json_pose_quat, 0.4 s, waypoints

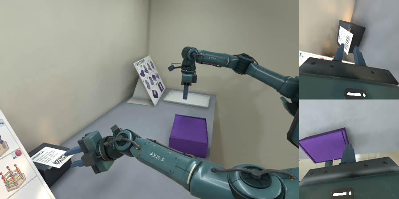R 532 -263 165, -1 0 -100, 8 -100 0, 0. L 799 252 88, 89 2 -46, -46 -2 -89, 30. Base. Camera 440 671 480, 26 -90 -35, -95 -30 5
{"right": {"position": [0.532, -0.263, 0.165], "rotation": [0.002, -0.999, -0.041, 0.004], "gripper": 0.000}, "left": {"position": [0.799, 0.252, 0.088], "rotation": [0.370, -0.614, 0.594, -0.365], "gripper": 0.030}, "base": [0.000, 0.000, 0.000]}

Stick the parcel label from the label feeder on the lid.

{"left": {"position": [0.826, 0.252, 0.082], "rotation": [0.380, -0.608, 0.587, -0.376]}}
